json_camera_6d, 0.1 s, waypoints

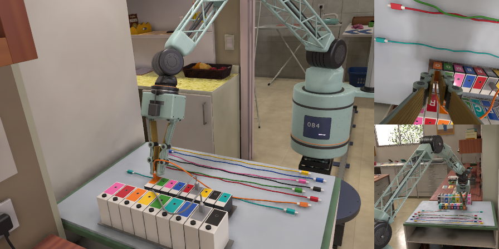R -95 140 1020, -10 99 6, 88 11 -47, 10. Base. Camera 597, -7 -92 -38
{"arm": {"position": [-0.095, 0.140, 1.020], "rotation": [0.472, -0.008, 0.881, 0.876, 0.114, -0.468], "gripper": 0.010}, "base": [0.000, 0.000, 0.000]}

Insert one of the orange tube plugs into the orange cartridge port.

{"arm": {"position": [-0.094, 0.158, 1.025], "rotation": [0.472, -0.021, 0.881, 0.876, 0.118, -0.467], "gripper": 0.000}, "base": [-0.001, 0.000, 0.000]}
